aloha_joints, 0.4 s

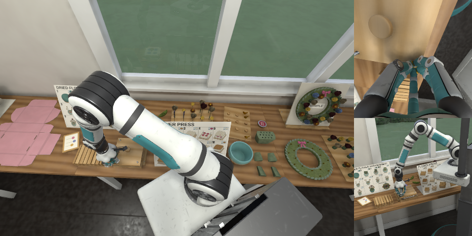R joints -36 48 106 0 25 -68, 464 300 79, 1 1 -100, -25 97 0, 6, tips 0 -9 147, 15 -5 146, 10 11 147, -4 8 148, -9 -2 147. Torso joints 807. Base. Camera 4 152 942, 49 -30 -82, -52 -86 0
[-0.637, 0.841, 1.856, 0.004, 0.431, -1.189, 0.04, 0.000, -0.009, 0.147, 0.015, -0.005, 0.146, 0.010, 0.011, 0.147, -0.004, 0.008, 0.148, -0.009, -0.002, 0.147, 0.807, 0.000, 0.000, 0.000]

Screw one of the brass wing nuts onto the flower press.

[-0.634, 0.837, 1.869, -0.007, 0.430, -0.481, 0.00, 0.000, 0.004, 0.139, 0.000, 0.003, 0.136, -0.002, -0.006, 0.135, 0.008, -0.011, 0.133, 0.010, 0.003, 0.134, 0.807, 0.000, 0.000, 0.000]
